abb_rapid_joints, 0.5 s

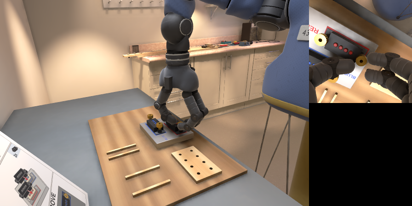R joints 117 33 -115 136 -68 9 70, 528 -117 56, 0 0 -100, -49 87 0, 17, tips 0 -21 159, 15 20 160, -15 18 159. Torso joints 607. Camera 749 333 319, -30 -89 -36, -94 34 -6
MoveAbsJ [117.1,32.9,-115.2,135.9,-67.7,8.8,70.1], vmax, fine, tool0;
g_MoveTo 17.1;
Set_thumb [0.0,-20.7,158.9];
Set_index [15.2,19.7,160.5];
Set_middle [-15.2,18.2,159.2];
Set_torso [607.4];

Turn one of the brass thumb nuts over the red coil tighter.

MoveAbsJ [118.9,33.2,-113.7,136.5,-68.5,11.0,71.2], vmax, fine, tool0;
g_MoveTo 38.2;
Set_thumb [0.0,-34.4,159.9];
Set_index [15.2,32.6,159.4];
Set_middle [-15.2,31.9,160.0];
